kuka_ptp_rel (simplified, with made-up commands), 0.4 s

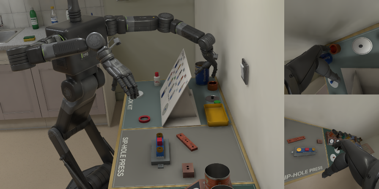R joints 112 56 -100 99 -102 69 -135, 538 -283 334, 0 1 -100, 100 0 0, 96, tips 15 -12 123, 21 106 124, 4 106 125, -13 107 122, -28 104 102. L joints 84 51 -98 63 74 -90 69, 488 462 114, -47 -19 -86, -40 -83 40, 96, tips 13 10 124, 23 -114 120, 3 -121 123, -10 -40 66, -21 -39 59. Torso joints 387. Base. Camera 1399 -1220 925, -57 70 -43, 79 60 -8

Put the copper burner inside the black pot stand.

L: PTP_REL {A1 -1.30, A2 -0.78, A3 0.06, A4 -1.14, A5 -0.25, A6 0.90, A7 0.77}
